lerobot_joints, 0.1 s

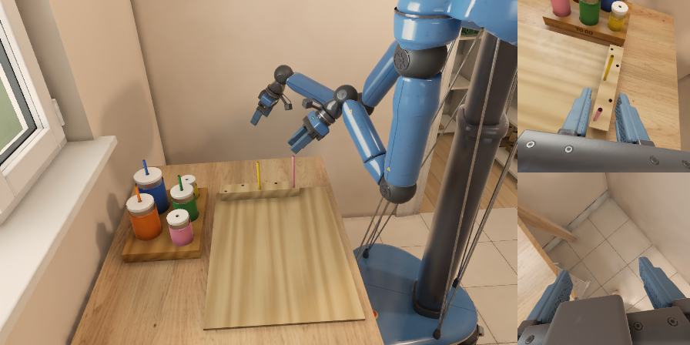R joints 0 21 93 0 -85 8, 659 -215 884, 49 0 -87, -12 -99 -6, 94. L joints -44 -7 136 -46 -105 -130, 412 108 962, 64 35 -68, 47 -88 0, 34. Torso joints 644. Base. Camera 95 1162 1587, 33 -77 -55, -93 -36 -5
{"right_j1.pos": -0.1, "right_j2.pos": 21.2, "right_j3.pos": 92.9, "right_j4.pos": -0.2, "right_j5.pos": -84.9, "right_j6.pos": 7.8, "right_grip.pos": 100, "left_j1.pos": -44.4, "left_j2.pos": -6.9, "left_j3.pos": 135.9, "left_j4.pos": -46.2, "left_j5.pos": -105.0, "left_j6.pos": -129.7, "left_grip.pos": 37, "t1.pos": 644.2, "forward.pos": 0.0, "left.pos": 0.0, "turn_left.pos": 0.0}

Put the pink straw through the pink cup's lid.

{"right_j1.pos": -0.1, "right_j2.pos": 21.2, "right_j3.pos": 93.0, "right_j4.pos": -0.2, "right_j5.pos": -84.9, "right_j6.pos": 7.8, "right_grip.pos": 100, "left_j1.pos": -44.3, "left_j2.pos": -7.8, "left_j3.pos": 134.8, "left_j4.pos": -45.8, "left_j5.pos": -103.6, "left_j6.pos": -128.2, "left_grip.pos": 37, "t1.pos": 644.2, "forward.pos": -0.1, "left.pos": -0.1, "turn_left.pos": 0.0}
